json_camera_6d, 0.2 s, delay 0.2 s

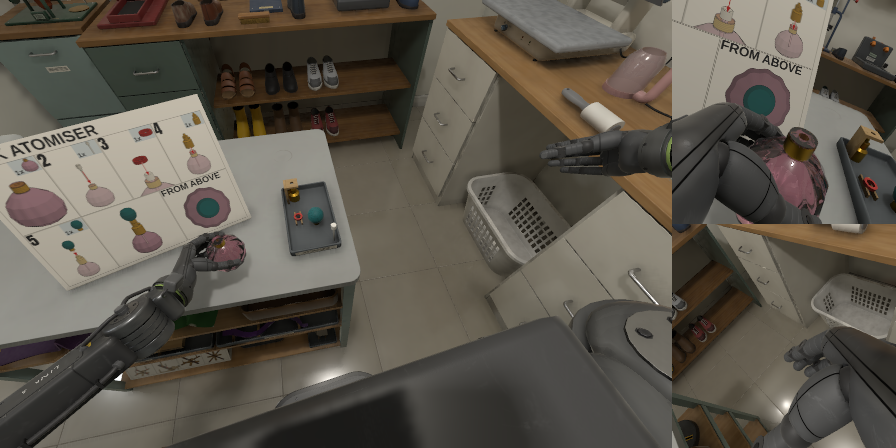R 351 -117 437, -73 -2 68, 66 -26 71, 81, tips 13 -10 103, 18 89 104, 3 90 105, -11 90 102, -24 88 86. L -230 52 564, 70 -19 69, 62 64 -45, 67, tips 12 1 105, 17 -77 105, 3 -81 105, -11 -79 102, -23 -76 91. Base. Camera 568, 0 -57 -82
{"right": {"position": [0.351, -0.117, 0.437], "rotation": [-0.162, -0.965, -0.206, 0.659, -0.261, 0.705], "gripper": 0.081, "thumb": [0.013, -0.010, 0.103], "index": [0.018, 0.089, 0.104], "middle": [0.003, 0.090, 0.105], "ring": [-0.011, 0.090, 0.102], "little": [-0.024, 0.088, 0.086]}, "left": {"position": [-0.230, 0.052, 0.564], "rotation": [0.358, -0.744, -0.565, 0.621, 0.641, -0.450], "gripper": 0.067, "thumb": [0.012, 0.001, 0.105], "index": [0.017, -0.077, 0.105], "middle": [0.003, -0.081, 0.105], "ring": [-0.011, -0.079, 0.102], "little": [-0.023, -0.076, 0.091]}, "base": [0.000, 0.000, 0.000]}

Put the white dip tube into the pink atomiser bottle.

{"right": {"position": [0.347, -0.117, 0.435], "rotation": [-0.165, -0.965, -0.205, 0.661, -0.263, 0.703], "gripper": 0.081, "thumb": [0.013, -0.010, 0.103], "index": [0.018, 0.089, 0.104], "middle": [0.003, 0.090, 0.105], "ring": [-0.011, 0.090, 0.102], "little": [-0.024, 0.088, 0.086]}, "left": {"position": [-0.233, 0.053, 0.564], "rotation": [0.356, -0.744, -0.565, 0.621, 0.641, -0.451], "gripper": 0.052, "thumb": [0.013, -0.023, 0.104], "index": [0.017, -0.063, 0.106], "middle": [0.003, -0.073, 0.105], "ring": [-0.011, -0.074, 0.102], "little": [-0.023, -0.076, 0.091]}, "base": [-0.005, -0.018, -0.024]}
